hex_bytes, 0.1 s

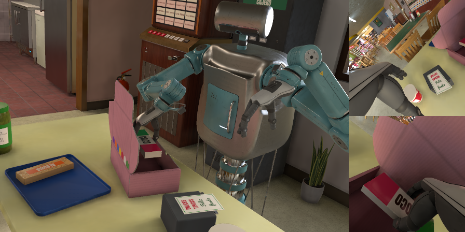R -57 530 1168, 0 100 0, -92 0 -38, 57, tips 16 10 124, 21 82 125, 4 83 125. L 262 322 866, 0 100 0, 85 0 52, 96, tips 15 12 123, 21 -106 124, 4 -106 125. Base. Camera 667, 3 34 94, 99 -10 0

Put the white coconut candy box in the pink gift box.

8158008008017F68048F3800800800800800800800800800800800800800800800000800800800800800800800800800800800800
